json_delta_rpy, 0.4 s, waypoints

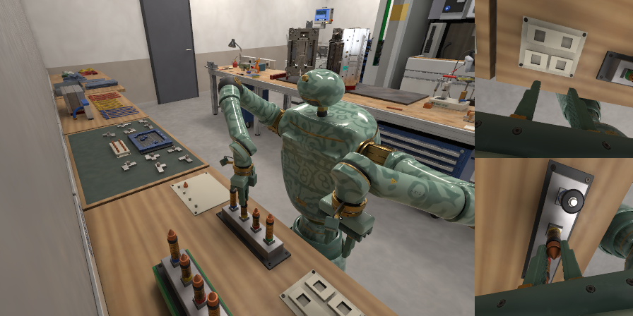R 446 -23 132, 0 1 -100, -86 -51 0, 20. L 423 339 209, 0 -1 -100, 1 -100 1, 40. Base. Camera 865 565 700, -49 -73 -48, -82 57 -2

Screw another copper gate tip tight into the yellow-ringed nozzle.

{"right": {"position": {"x": 0.5, "y": 0.1, "z": -2.6}, "rotation": {"roll": -0.4, "pitch": 0.0, "yaw": -16.2}, "grip": 0.32}, "left": {"position": {"x": 0.4, "y": -0.3, "z": -0.1}}, "base": {"forward": 0.1, "left": 0.1, "turn_left": 0.0}}
